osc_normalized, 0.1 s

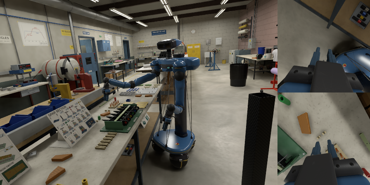R 773 -248 915, 17 5 -98, 26 -97 0, 26. L 423 351 672, 31 -14 -94, -43 -90 0, 27. Base. Camera 1307 1526 1434, -46 -85 -25, -86 50 -9

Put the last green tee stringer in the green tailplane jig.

[-0.036, -0.095, -0.010, -0.017, 0.012, 0.037, 0.36, 0.000, 0.000, 0.000, 0.000, 0.000, 0.000, 0.44, 0.000, 0.000, 0.000]
